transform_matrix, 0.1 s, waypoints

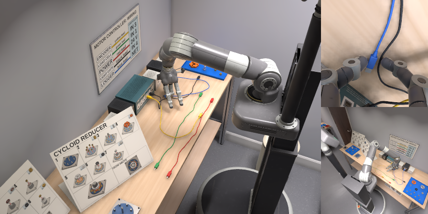R 558 -192 29, -1 0 -100, -62 79 0, 24, tips 0 -25 176, 30 125 157, 0 22 178, -30 122 159. Camera 126 1300 1346, 23 -70 -68, -96 -30 -1
matrix: -0.788 -0.615 -0.005 0.558 -0.615 0.788 0.002 -0.192 0.003 0.005 -1.000 0.029; gripper: 0.024; thumb: 0.000 -0.025 0.176; index: 0.030 0.125 0.157; middle: 0.000 0.022 0.178; ring: -0.030 0.122 0.159

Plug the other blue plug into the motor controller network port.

matrix: -0.789 -0.614 -0.002 0.558 -0.614 0.789 0.002 -0.192 0.001 0.003 -1.000 0.019; thumb: 0.000 -0.025 0.175; middle: 0.000 0.023 0.178; ring: -0.030 0.125 0.156
